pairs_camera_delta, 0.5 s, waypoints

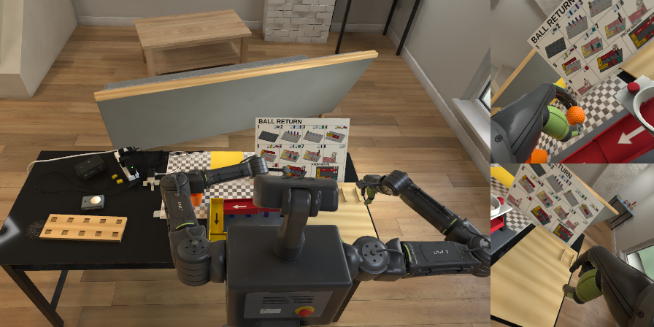R 443 127 1338, -4 71 70, -3 -70 71, 15, tips 15 26 124, 15 68 126, 6 43 74, -10 40 66, -22 39 59. L 55 73 1472, -4 69 72, -4 72 -69, 35, tips 15 -21 124, 23 -70 125, 6 -71 125, -9 -41 58, -21 -40 52. Base. Camera 1247, 5 -70 -71

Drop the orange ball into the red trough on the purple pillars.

R: position x=+0 y=+0 z=+0 grip=+1 thumb thumb_x=+0 thumb_y=+1 thumb_z=+0 index index_x=+0 index_y=+0 index_z=+0 middle middle_x=+0 middle_y=+0 middle_z=+0 ring ring_x=+0 ring_y=+0 ring_z=+0 little little_x=+0 little_y=+0 little_z=+0 | L: position x=+102 y=-17 z=-98 rotation rx=-0.1 ry=-3.0 rz=-2.6 grip=-15 thumb thumb_x=+1 thumb_y=-14 thumb_z=-3 index index_x=-1 index_y=+6 index_z=-1 middle middle_x=+0 middle_y=+7 middle_z=-2 ring ring_x=-1 ring_y=-2 ring_z=-2 little little_x=+0 little_y=-2 little_z=-2 | base forward=+0 left=+0 turn_left=+0.0
